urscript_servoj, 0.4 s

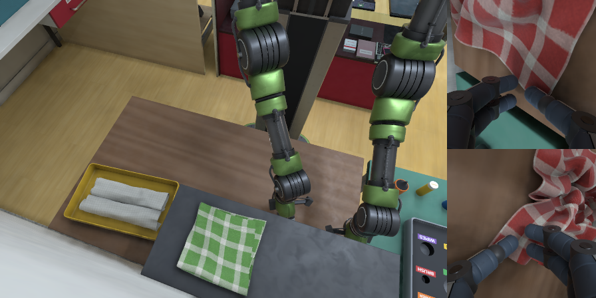R joints -36 30 25 0 -57 10, 545 95 22, 56 26 -79, 71 34 61, 7, tips 0 -12 145, 12 12 146, -12 12 147. L joints 7 15 51 0 -67 -4, 586 278 22, 62 3 -79, -79 -3 -62, 7, tips 0 12 145, 12 -12 146, -12 -12 147. Torso joints 833. Base. Camera 762 -21 902, -45 -16 -88, -29 96 -2
servoj([-0.6237, 0.5224, 0.4420, 0.0075, -0.9978, 0.1801]) # right
rq_move(241) # right
set_thumb([0.000, -0.012, 0.145]) # right
set_index([0.012, 0.012, 0.146]) # right
set_middle([-0.012, 0.012, 0.147]) # right
servoj([0.1229, 0.2533, 0.8821, -0.0071, -1.1674, -0.0767]) # left
rq_move(241) # left
set_thumb([0.000, 0.012, 0.145]) # left
set_index([0.012, -0.012, 0.146]) # left
set_middle([-0.012, -0.012, 0.147]) # left
set_torso([0.833])
set_base([0.000, 0.000, 0.0000])

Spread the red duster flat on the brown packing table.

servoj([-0.6157, 0.4474, 0.5761, 0.0071, -1.0568, 0.1724]) # right
rq_move(235) # right
set_thumb([0.000, -0.016, 0.146]) # right
set_index([0.012, 0.012, 0.147]) # right
servoj([0.1142, 0.2366, 0.9027, -0.0067, -1.1715, -0.0682]) # left
rq_move(238) # left
set_thumb([0.000, 0.013, 0.146]) # left
set_index([0.012, -0.012, 0.147]) # left
set_middle([-0.012, -0.013, 0.147]) # left
set_base([0.000, 0.000, 0.0002])
